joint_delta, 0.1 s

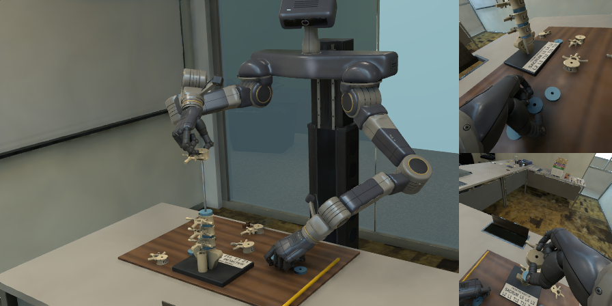R joints 18 89 -62 70 66 -73 53, 634 7 362, -2 43 -90, 100 6 0, 17, tips 17 25 107, 17 68 107, 6 45 62, -10 43 56, -22 42 51. L joints 60 51 -91 73 92 -54 -28, 490 167 12, -26 -34 -91, -79 61 0, 29, tips 16 -17 107, 16 -77 107, 6 -43 74, -10 -40 66, -21 -39 60. Torso joints 556. Base. Camera 1765 1023 780, -75 -61 -27, -62 78 -6

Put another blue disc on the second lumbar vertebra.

R501490496504493507502485t501512495i502488495m500500500r500500500l501499501 L498494500492499503491494t500494499i500505500m500500500r500500500l500500500 B500500500
